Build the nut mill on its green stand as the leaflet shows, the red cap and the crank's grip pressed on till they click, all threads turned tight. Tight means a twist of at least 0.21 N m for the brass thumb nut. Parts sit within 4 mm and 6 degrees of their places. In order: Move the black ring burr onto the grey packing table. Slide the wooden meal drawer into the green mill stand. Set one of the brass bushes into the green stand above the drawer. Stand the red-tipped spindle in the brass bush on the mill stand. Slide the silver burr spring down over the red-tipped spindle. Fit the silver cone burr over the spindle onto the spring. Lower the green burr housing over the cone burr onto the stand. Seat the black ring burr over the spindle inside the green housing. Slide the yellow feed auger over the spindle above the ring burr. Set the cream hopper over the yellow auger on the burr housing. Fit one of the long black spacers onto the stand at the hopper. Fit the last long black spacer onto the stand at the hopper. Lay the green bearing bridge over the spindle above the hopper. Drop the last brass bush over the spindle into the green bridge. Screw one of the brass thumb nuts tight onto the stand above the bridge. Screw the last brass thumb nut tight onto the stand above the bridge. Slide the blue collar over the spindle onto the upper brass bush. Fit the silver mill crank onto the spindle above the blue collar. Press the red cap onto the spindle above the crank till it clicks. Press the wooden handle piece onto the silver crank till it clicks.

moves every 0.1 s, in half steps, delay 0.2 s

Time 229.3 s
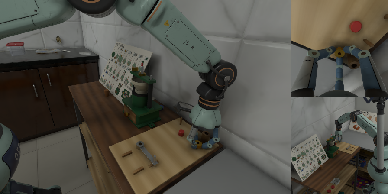C528 R549593348500600500583500556024t500480647i517510647m483510646e474487337

hold
hold
R498482500m515492492
R493462503500496500500
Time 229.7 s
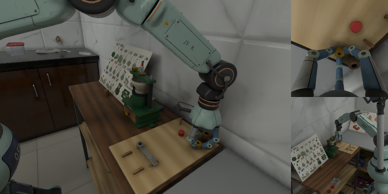C528 R548593348500600500583500556022t500481646i516510646m484509646e474487337

R471444511500472500500
R450432519500446500500
R432424524500430502500
R425422528500422502500
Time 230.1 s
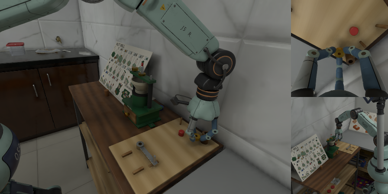C528 R543582350500600500570500572022t500481646i516510646m484509646e469475338

R423420530500418502500
R426422533500420500500
R432420538500420500500
R434418544500418502500
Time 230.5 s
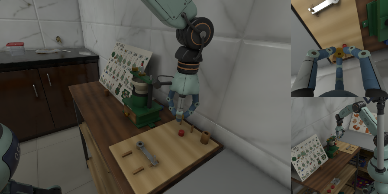C528 R527565356501600500518500598022t500481646i516510646m484509646e455455340

R441416552500420502500
R450420556500424502500
R456420559500424502500
R462426562500426502500
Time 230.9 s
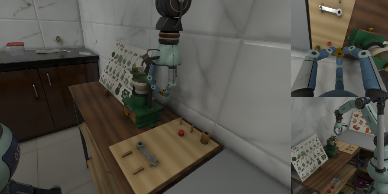C528 R514547367500600500459500591022t500481646i516510646m484509646e441443342

R467450565500430500500
R473476566500434500500
R483496556500448502500
R491506537500466502500i486490492
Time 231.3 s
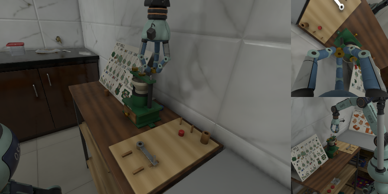C528 R507536381500600500418500558022t500481646i516510646m484509646e435440346

R497506518500484500500
R499500506502496500500
R500498500502500500500
hold
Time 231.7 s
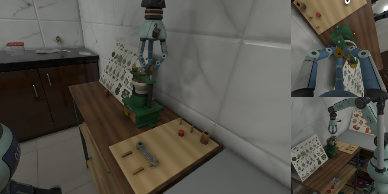C528 R505537386500600500410500544022t500481646i516509646m484509646e435441348

hold
hold
R500500500
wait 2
R500502498
R501504494
R500506492498500498500
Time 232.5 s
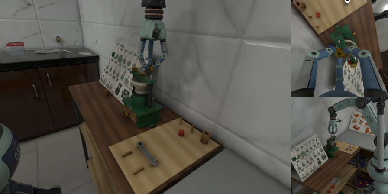C528 R506537386500600500410500544022t500481646i516509646m484509646e435441348

R500506492
R500506492
R502506490
R502506490498500498500
